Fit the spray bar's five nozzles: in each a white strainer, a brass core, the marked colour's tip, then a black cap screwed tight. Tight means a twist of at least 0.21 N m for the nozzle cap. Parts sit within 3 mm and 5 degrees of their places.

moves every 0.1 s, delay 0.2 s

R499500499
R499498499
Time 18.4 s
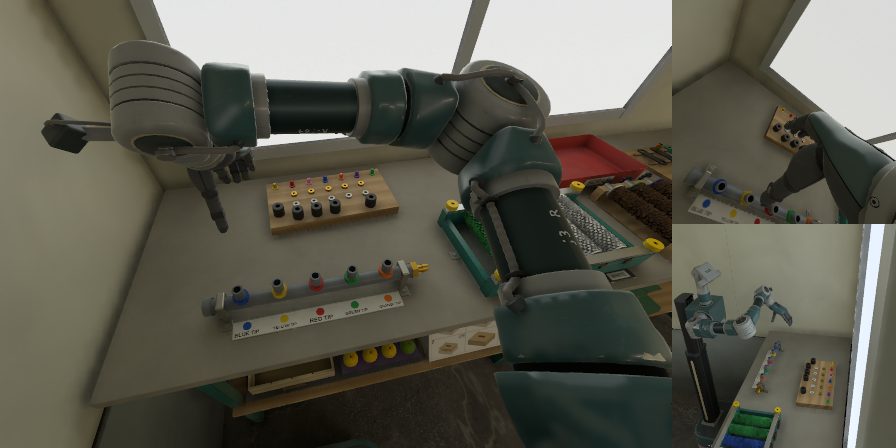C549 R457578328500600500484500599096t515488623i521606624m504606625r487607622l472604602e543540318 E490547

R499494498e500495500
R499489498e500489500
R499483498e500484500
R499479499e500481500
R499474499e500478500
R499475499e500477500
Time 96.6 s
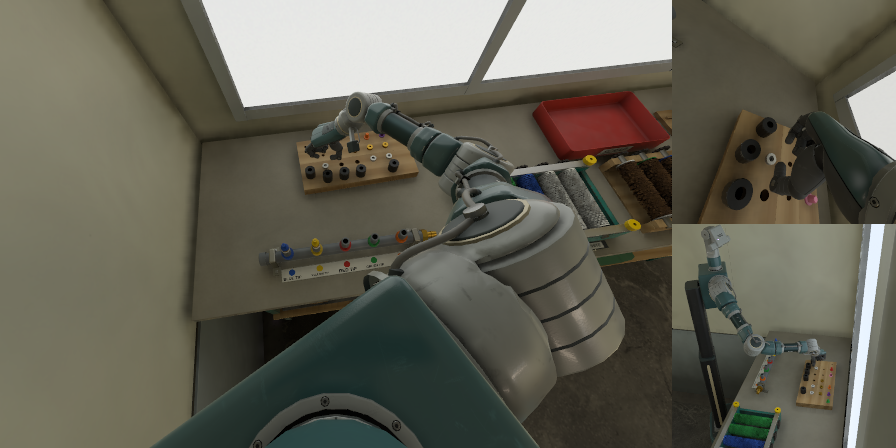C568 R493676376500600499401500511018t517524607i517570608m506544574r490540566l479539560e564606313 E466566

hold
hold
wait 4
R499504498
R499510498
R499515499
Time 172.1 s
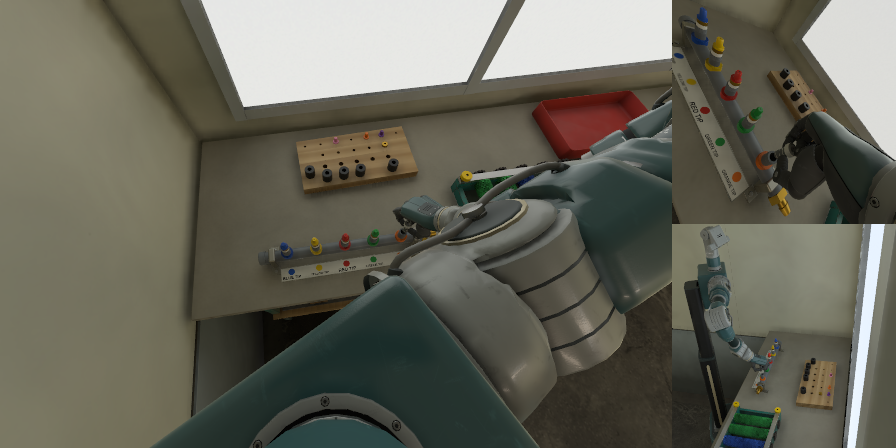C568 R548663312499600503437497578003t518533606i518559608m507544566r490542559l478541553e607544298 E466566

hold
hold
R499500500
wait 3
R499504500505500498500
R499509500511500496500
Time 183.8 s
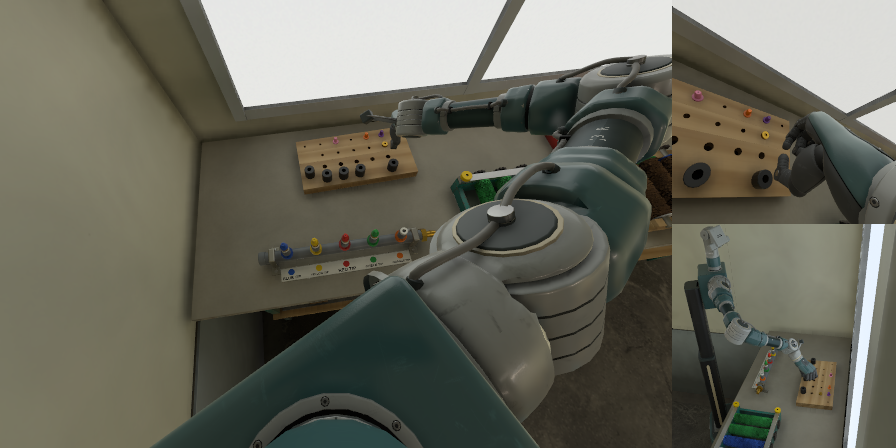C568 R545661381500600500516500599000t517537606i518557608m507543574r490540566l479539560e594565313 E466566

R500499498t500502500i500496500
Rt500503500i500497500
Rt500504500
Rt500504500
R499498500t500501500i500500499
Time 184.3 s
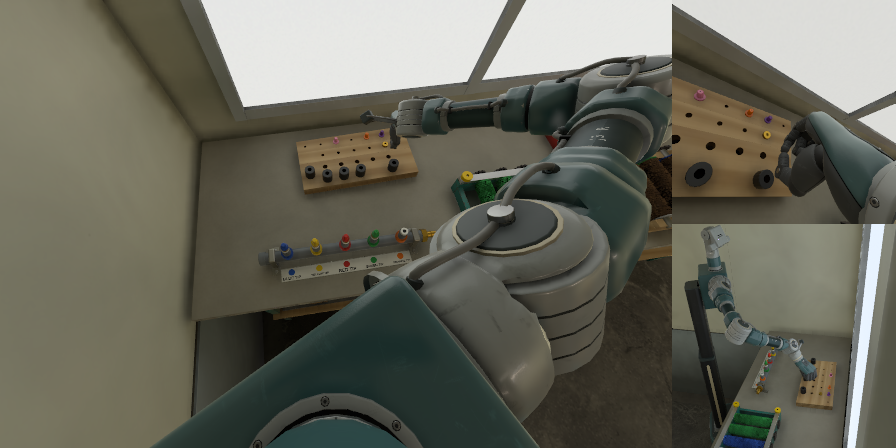C568 R545661381500600500516500599000t517540607i519552608m507543574r490540566l479539560e595565312 E466566

R499493502500501500500t500495501i499504500
R500489507500503500500t500488501i499512499
R500490519500508500500t500485499i498516499
R498498529500511500500t500487500
R497515532500511500500t500493500i499507500
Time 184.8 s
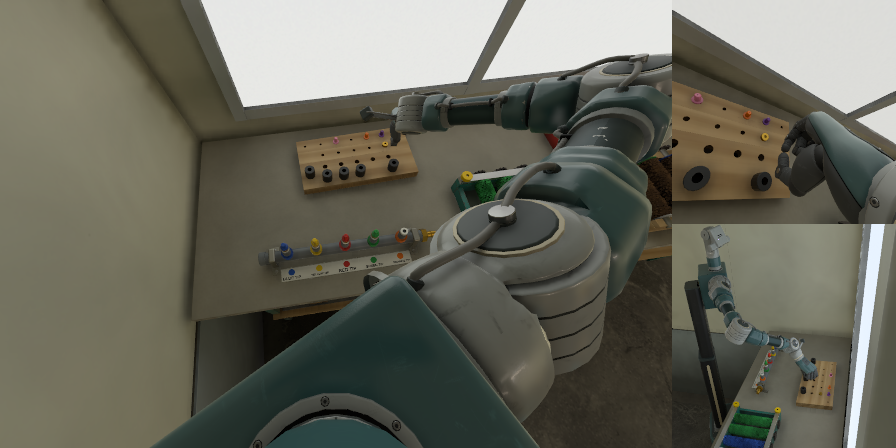C568 R545658386500600500522500598008t517531607i518563608m507544574r490540566l479539560e593566314 E466566

R499530527501510500500t500497500
R500535516501507500500
R500533505
R500525500
R500516499
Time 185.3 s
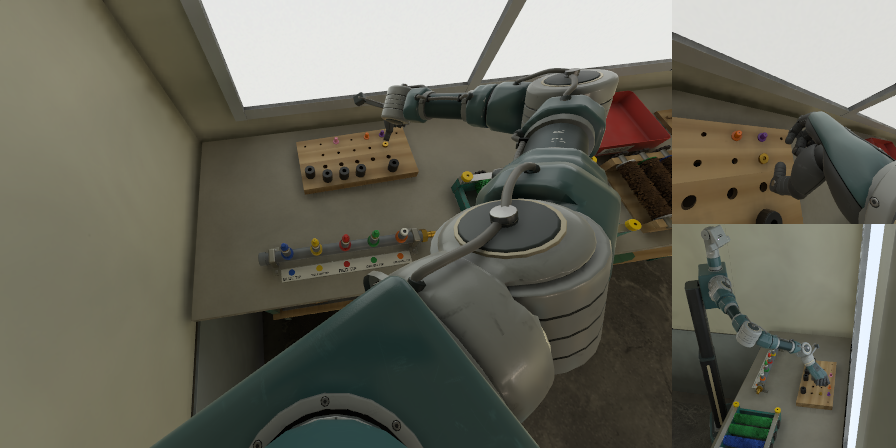C568 R545671397500600499536501593018t517524607i517570608m507544574r490540566l479539560e582577319 E466566

R500507499
hold
hold
R499500498
R499505499
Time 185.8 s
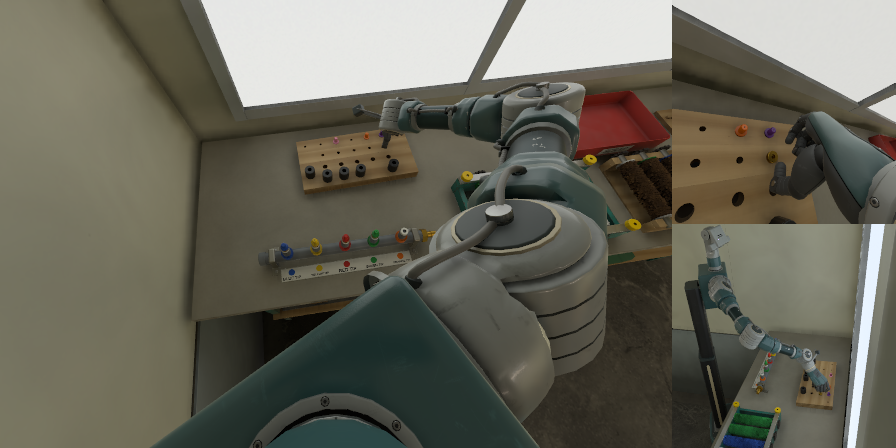C568 R545677398500600500536500593018t517524607i517570608m507543574r490540566l479539560e580580320 E466566

R498510500
R498514500
R499515499
R500514499e490507503
R500510499
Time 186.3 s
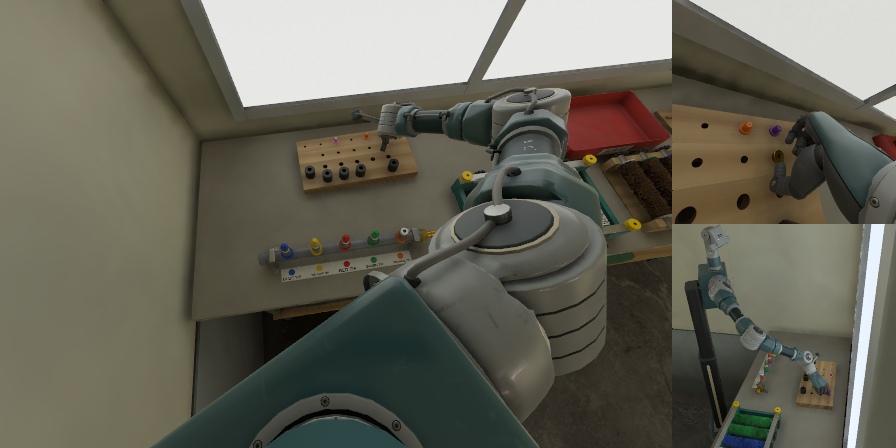C568 R544683398500600500536500593018t517524607i517570608m507543574r490540566l479539560e577584320 E466566

R499505499
hold
R500499498
hold
hold
R501499497
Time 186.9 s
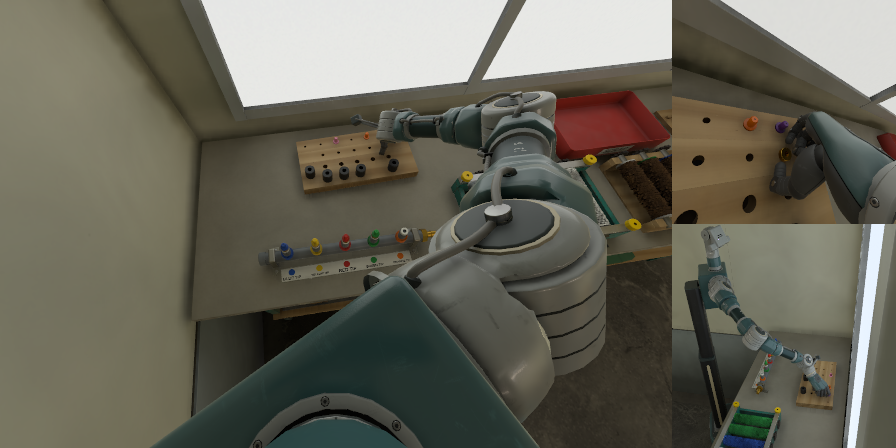C568 R544686398500600500536500593018t517523607i517570607m507543574r490540566l479539560e575585321 E466566

R502499496i500501500
hold
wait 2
R499500499t500503500i500497500
Rt500505500i500495501
hold
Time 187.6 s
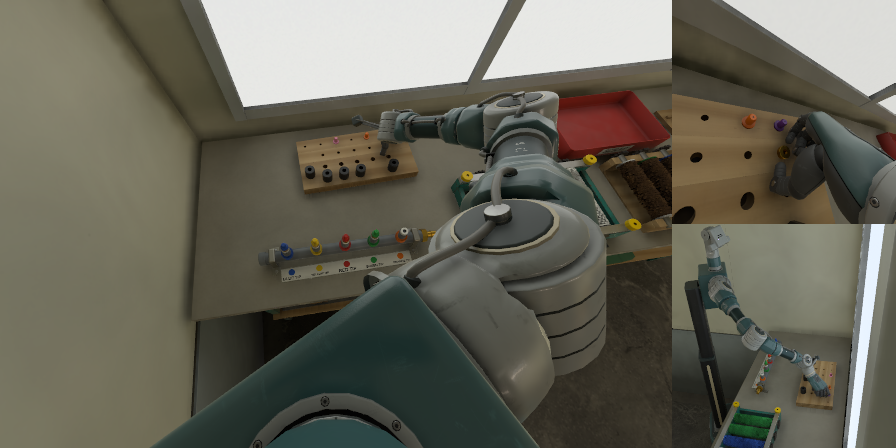C568 R545686398500600500536500593017t517524607i517569607m507543574r490540566l479539560e575585321 E466566

Ri500495500
Ri501495500
Rt500501500i500497500
Rt500502500i500501500
Rt500504500i500501500
Rt500500499i500497499
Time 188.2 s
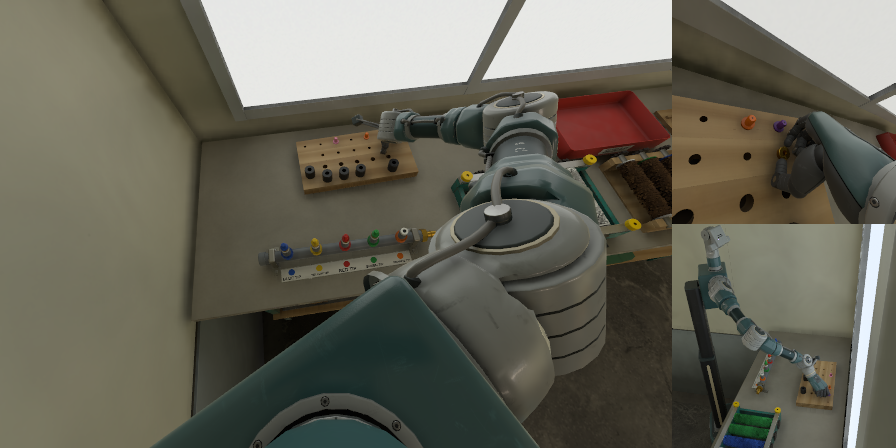C568 R545686398500600500536500593010t517529607i517565608m507543574r490540566l479539560e575585321 E466566

Rt501502498i501494498m500500497r500500497l500501498
Rl501500497
R500498499i500498500m500500497r500500497
R500496498t500501500m500500497r500500497l500500498
R500493498m500500497l500501498
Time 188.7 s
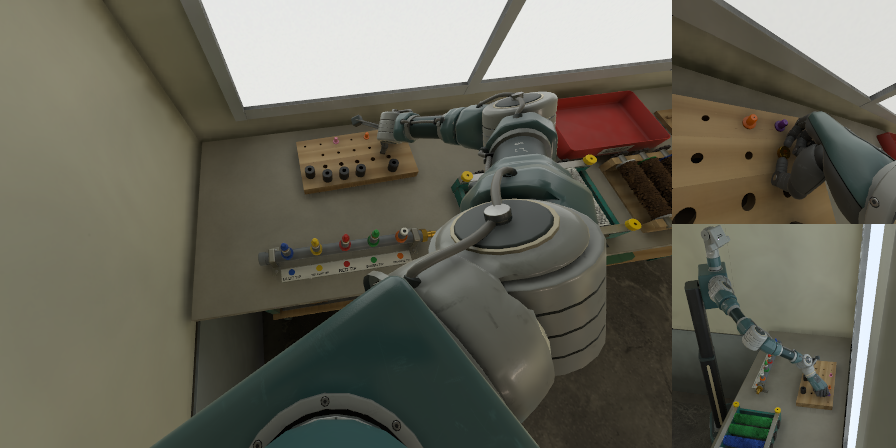C568 R545686398500600500536500593008t518530605i518562607m507544571r490540563l479539557e575585321 E466566

R500488499t499501500i500497499r500501498
R500475498
R500462496
R500454489500497500500
R500455479500493500500
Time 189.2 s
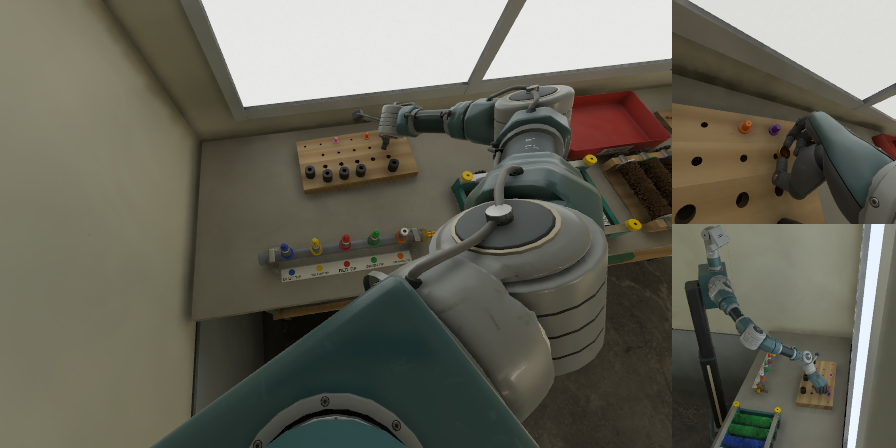C568 R545673397500600500535500594007t517531606i518562608m507544568r490541561l479540555e580579320 E466566

R501466465500488500500
R501479454500484500500t500502499
R502489448499482500500t500503499i501496499m500500499r500501499l500500499
R502493447499482500500m500501498l500501499
R501495447499482500500t500503499i501495498r499501498l500501498
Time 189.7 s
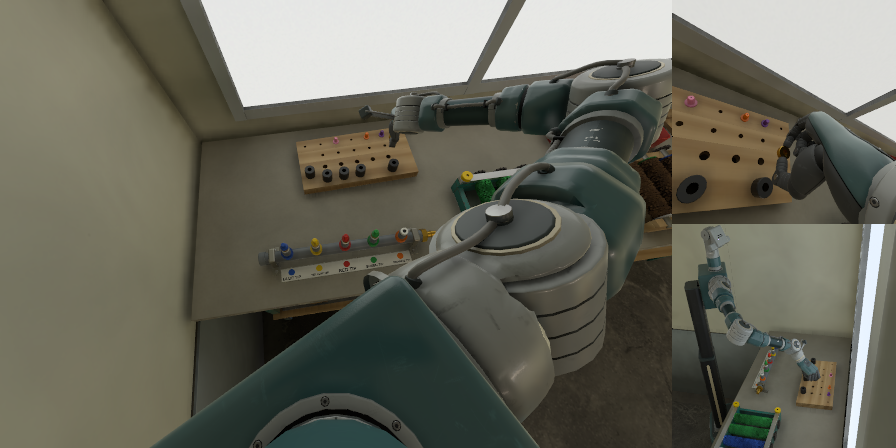C568 R546660379500600501514499599007t517531606i518562608m507544568r490541560l479540555e596564311 E466566

R501496447500482500500m500501498
R501496447500481500500t500504498m500500498r500500498
R502495446499481500500l500500499
R502495447499482500500
R502495447499482500500
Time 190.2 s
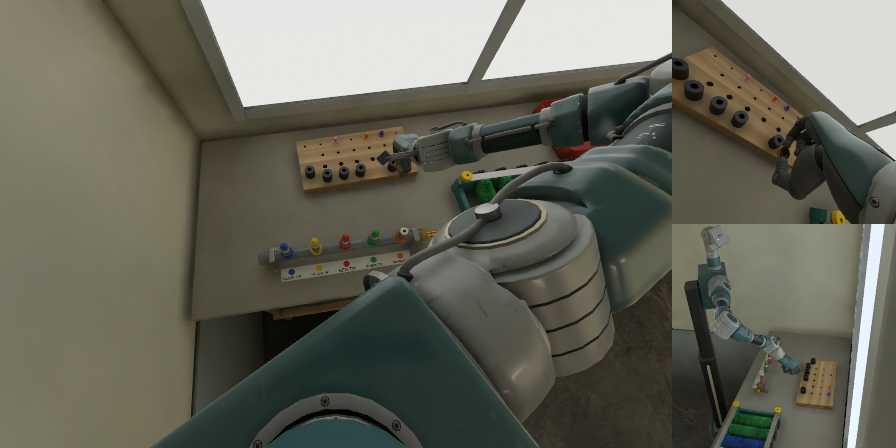C568 R546657349500600500477500597007t517531606i518561608m507544565r490542558l478541553e605551301 E466566

R502495447500482500500e509481482
R502496447500482500500t500502499
R501497448499482500500t500503499
R502501450499483500500
R501512463500487500500
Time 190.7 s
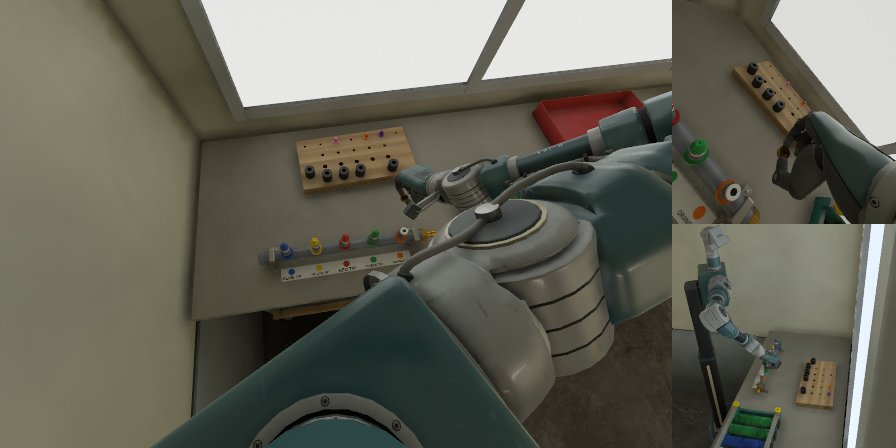C568 R547656324500600500449500586007t517531606i518561608m507544565r490542558l478541552e609541293 E466566

R500522476500491500500t500502499i500496498
R499524489m500500501r500500501l501500501
R499518497i501497499m500500502
R498510500r500500502l501499502
R499503500500500500500m500500502
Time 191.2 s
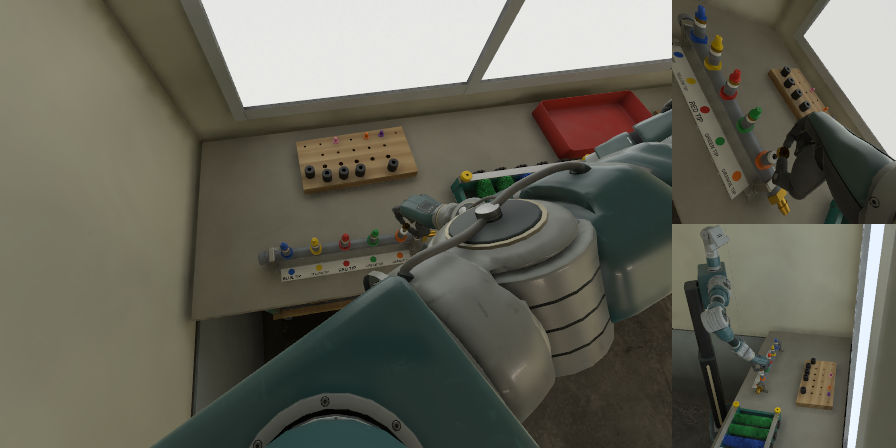C568 R548664312500600500437500578007t517531607i518561608m507544566r490542558l479541553e608546296 E466566

hold
hold
hold
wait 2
R498500500
hold
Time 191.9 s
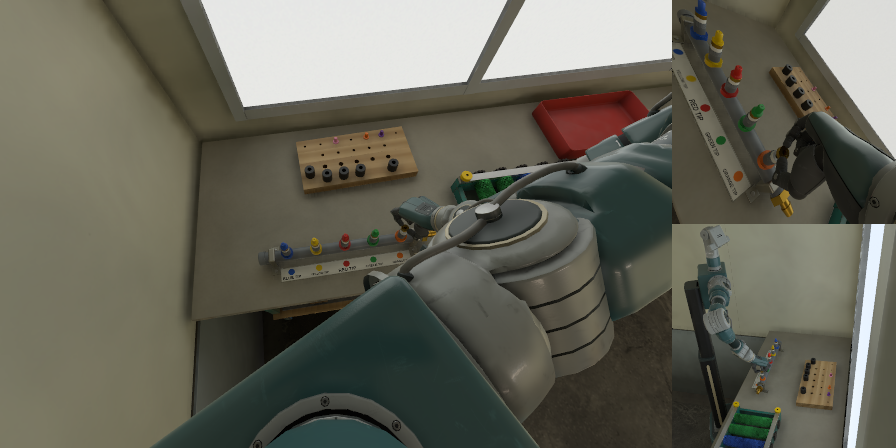C568 R548665313500600500437500578007t517531607i518562608m507544568r490542560l479540554e608547296 E466566

R499500500
hold
hold
R500501500499500497500
R500502500498500494500
R499501499499500495500
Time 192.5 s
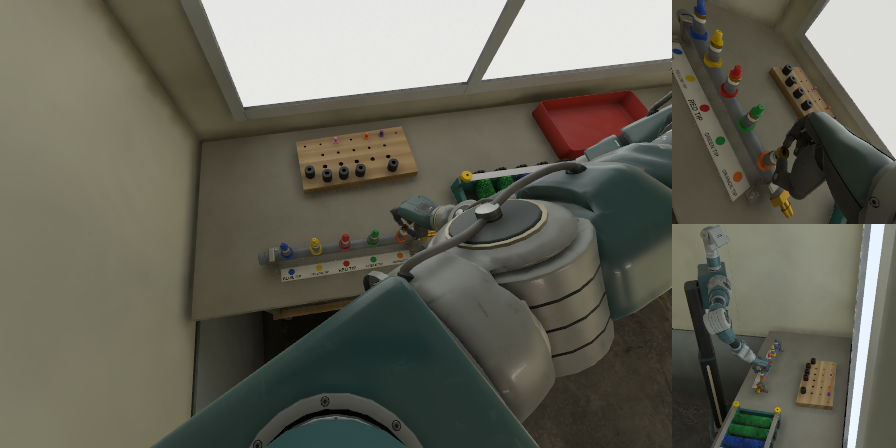C568 R548666313501600500438501578007t517531607i518562608m507544568r490542560l479540554e607547297 E466566

hold
R499500499
hold
hold
hold
hold
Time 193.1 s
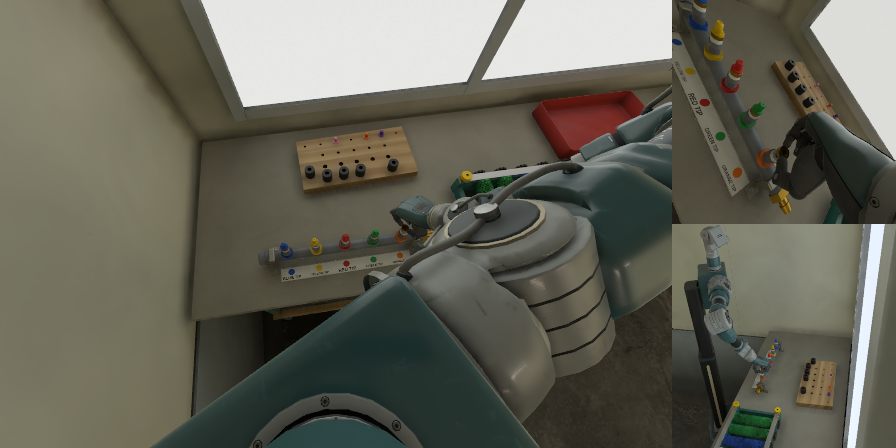C568 R548666313506600499438505578007t517531607i518562608m507544568r490542560l479540554e607548297 E466566

R499500499
R499502498
R500504499
R499504499
R499504499
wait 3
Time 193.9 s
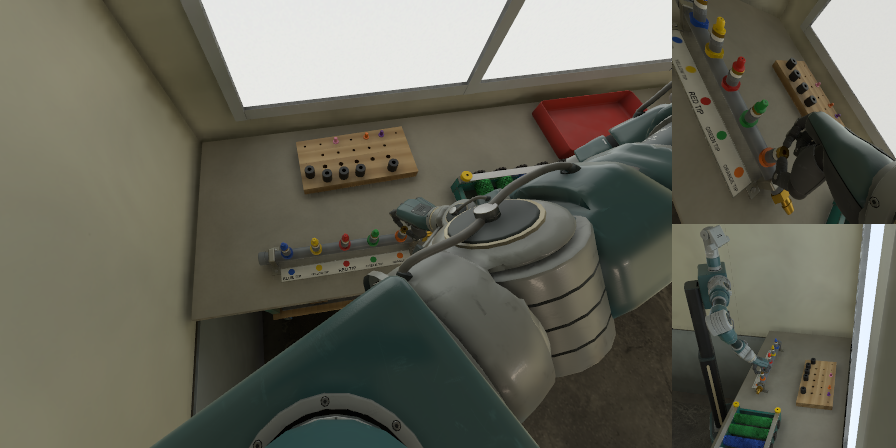C568 R548668313506600499438505578007t517531607i518562608m507544568r490542560l479540554e607550299 E466566

Rt500501500i500498499
R499500500500501500500t500499500i500499500
Ri500501500
Rt500498500i500502500
Rt500498500i500503500
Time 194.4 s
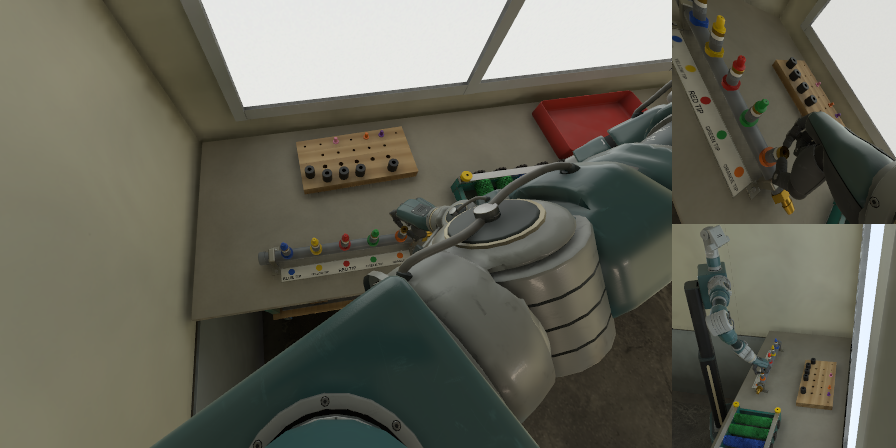C568 R548668313506600499438505578008t517530607i518562608m507544568r490542560l479540554e607550299 E466566

R499499499t500497500i500503500
Rt499493500i499507500m500500503r500500502l500500502
R499497499t499495500m500499504r500498503
R499491499m500499505r500499505
R499484500500499500500r500499503l500500502
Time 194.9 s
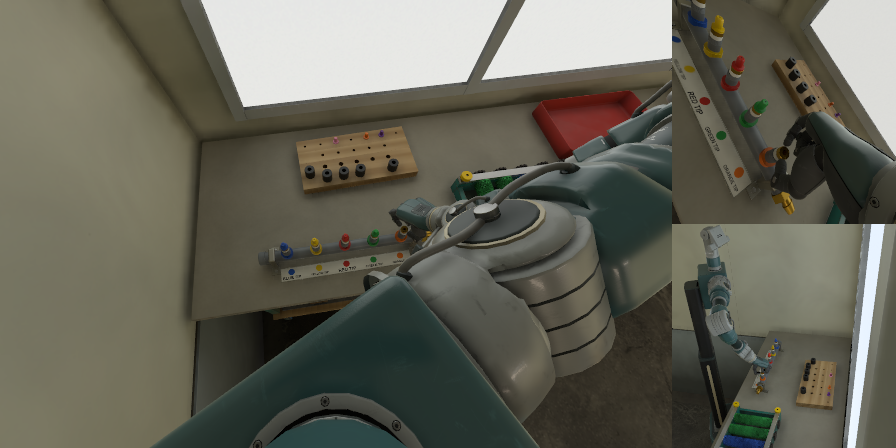C568 R548668313506600499438505579016t517525607i518568608m507544569r490542561l479540555e607549298 E466566

R498477505m500500502
R496473513500499500500m500500501r500500502l500500502
R493480528
R490492542m500500501
R488500551500500501500l500499501
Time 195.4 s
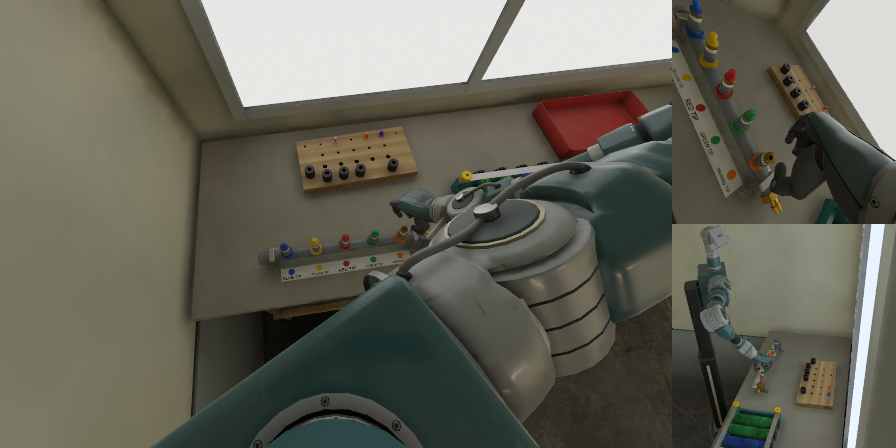C568 R547658317506600499437505578019t517523607i517571608m507543573r491540565l479540558e608541294 E466566

R488503552
R489504551501500501500
R488504550
R488504550501501501500
R489504550
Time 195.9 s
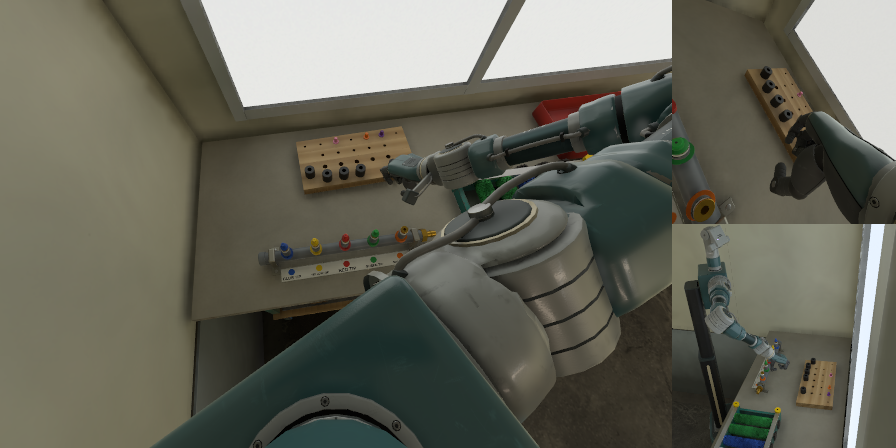C568 R542659344504600499437504578019t517523607i517571608m507543574r491540566l478539559e605549301 E466566

R490504551501500501500
R489503550
R489504550501500501500
R489504549501500501500e479526518
R490504549501500501500e475523520
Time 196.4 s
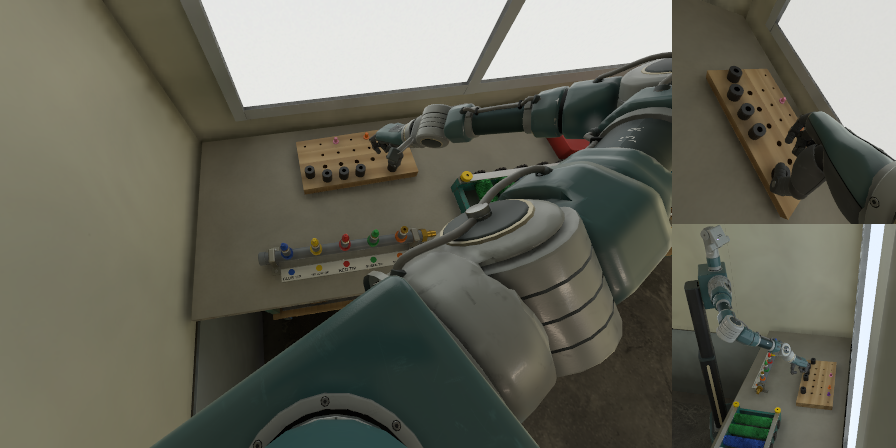C568 R536662374502600499437502578019t517523607i517571608m507543574r491540566l478539559e598564309 E466566

R490505549501500501500
R490508548
R490512545
R493520533501500500500
R496527521
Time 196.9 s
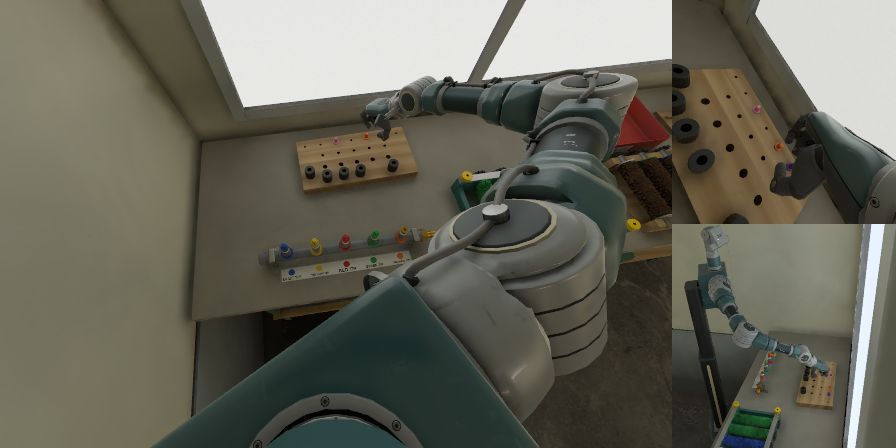C568 R531666398500600499437501578019t517523607i517571608m507543574r491540566l478539559e582578319 E466566

R499525509501500500500
R500518501
R501508498
R500502497
hold
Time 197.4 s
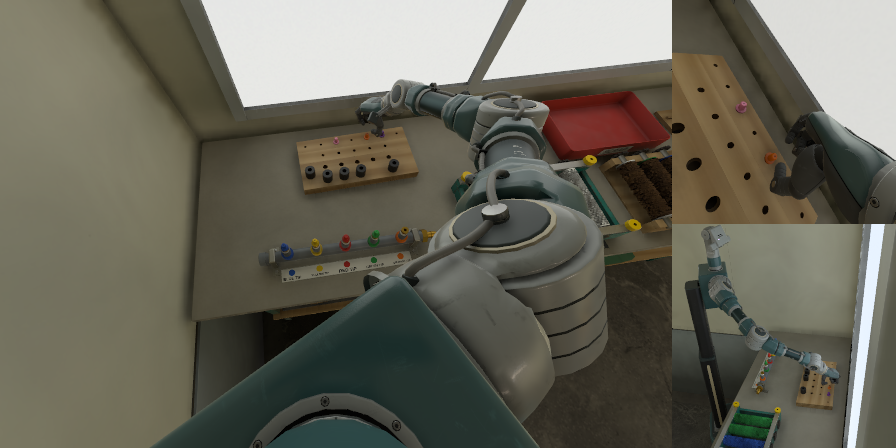C568 R529677407500600499437500578019t517523607i517571608m507543574r491540566l478539559e571589321 E466566

R499499498
Rt501503499i500497499
R499503499t500502499i500498499
R498507499t500504498i500496498m500500497r500500497l501500498
R498511498t500501500i499500500m499500500r499500500l501500500
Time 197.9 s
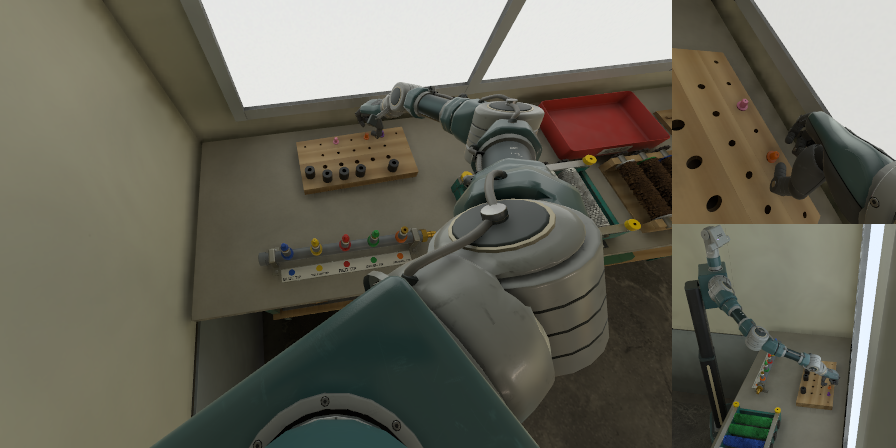C568 R529678407500600500437500578017t517524607i517569608m507543574r491540566l478539559e570589322 E466566

R499512498t500501500i500498500m499500500r500500499
R499511497t500500501i500499501m500500502r500500501
R500508498i500499500m500500501
R500504498t501503499i501496499m500500498r500500498l500500498
Rt501501500i500499500m500501500r500500501l500500501
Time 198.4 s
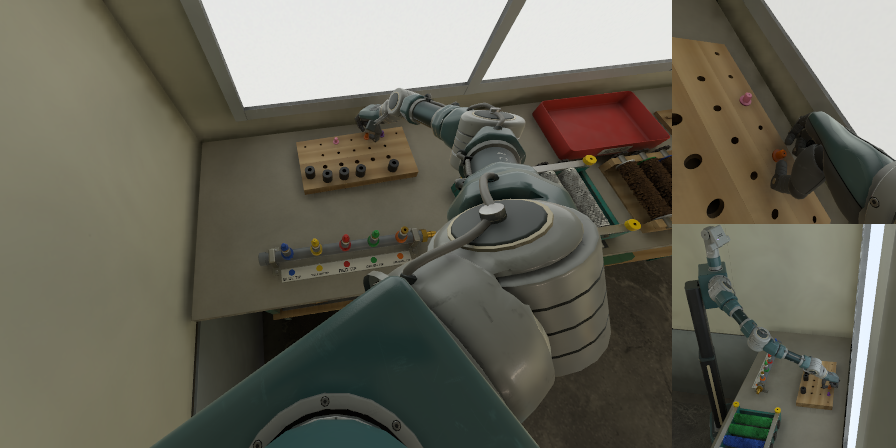C568 R529684407500600500437500577014t517526606i517567608m506543574r490540565l479539559e565594321 E466566

R499498497r500500501l500500501
Ri500502501
Ri500501500m500500501
hold
hold
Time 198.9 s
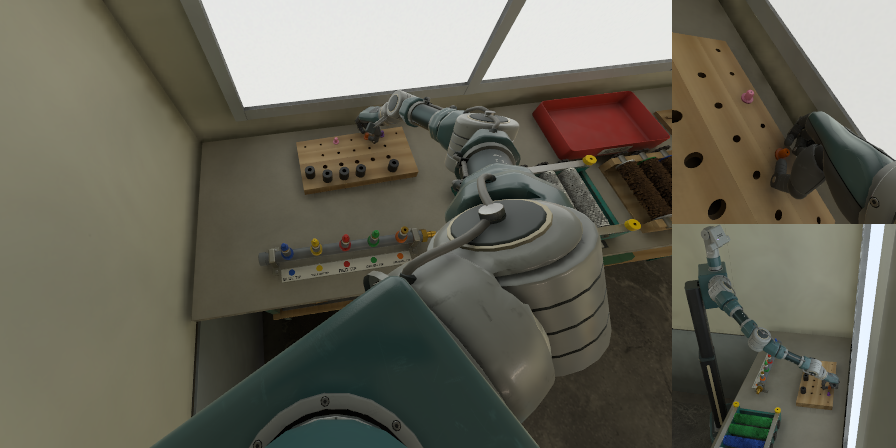C568 R529685407500600500437500578013t518528606i518567608m506544574r490540566l479539560e565594321 E466566

R500497497
R500497496
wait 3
Rt500504500i500496500
Rt500505500i500495500
hold
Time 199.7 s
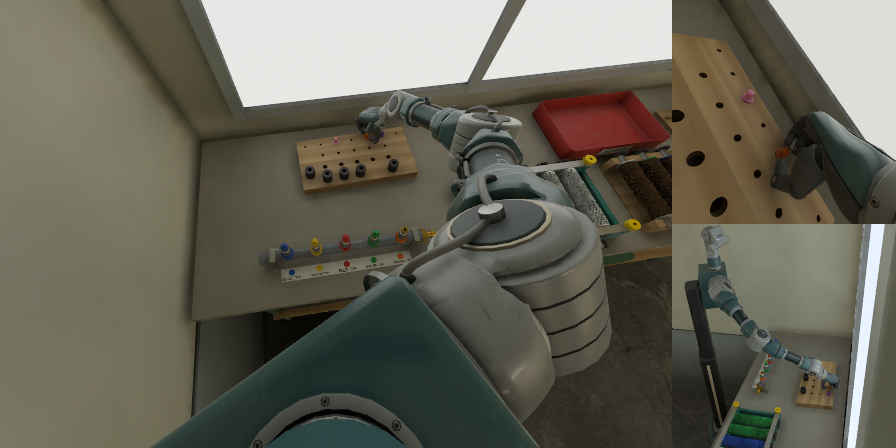C568 R529685407500600500437500578012t518528606i518566608m506544574r490540566l479539560e565594321 E466566

Ri501495500
Ri501495500
Rt500501500i501495500
Rt500502500i500495500
Rt500503500i500495500
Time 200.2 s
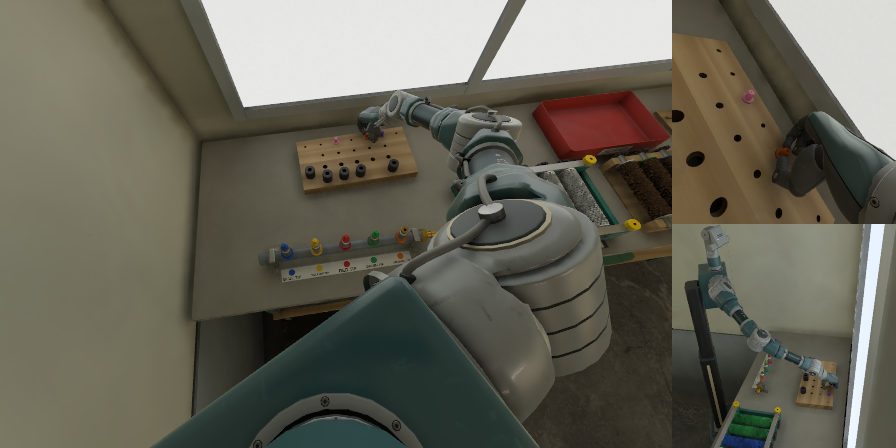C568 R529685407500600500437500578004t518533606i519559608m506544574r490540566l479539560e565594321 E466566

Rt500501499i500499499m500500499r500500499l500500499
Rt501503498i501497498m500500497r500500497l500500498
R499496498l501500497
R499488497t500504498i500496498m500500497r500500497
R499479497m500500497r500500497l501501497
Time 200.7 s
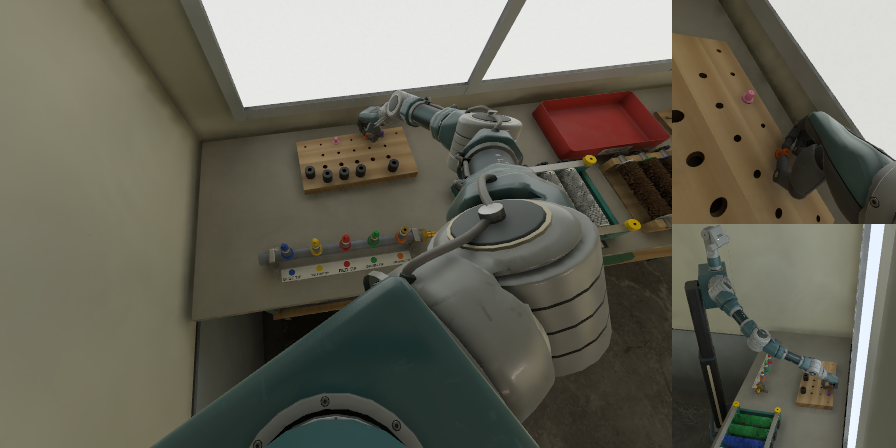C568 R529685407500600500437500578002t518534606i519557608m506544572r490540565l479539558e566594321 E466566

R500470497i501495498m500500497e517480504
R500463494500499500500m500500497r500500497l500500498e522474502
R502459485500495500500m500500497r500500497l500500498e530471496
R504462472500491500500
R507472460500487500500m500500497r499501498
